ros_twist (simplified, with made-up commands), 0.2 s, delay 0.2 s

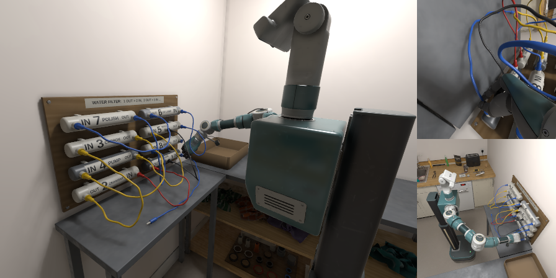R 693 -303 93, 65 -14 -74, -17 93 -32, 0, tips 19 37 125, 20 52 126, 6 44 67, -10 41 60, -21 40 54. Base. Camera -59 472 505, 58 -77 -27, -79 -62 5

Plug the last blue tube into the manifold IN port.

twist: {linear: {x: 0.000, y: 0.000, z: 0.000}, angular: {x: 0.00, y: 0.00, z: 0.00}}
gripper: {position: 0.000}
thumb: {thumb_x: 0.003, thumb_y: 0.016, thumb_z: -0.008}
index: {index_x: 0.002, index_y: -0.013, index_z: -0.009}
middle: {middle_x: 0.000, middle_y: -0.001, middle_z: -0.006}
ring: {ring_x: 0.000, ring_y: 0.000, ring_z: 0.000}
little: {little_x: -0.004, little_y: 0.002, little_z: -0.006}
cmd_vel: {linear: {x: 0.000, y: 0.000}, angular: {z: 0.00}}
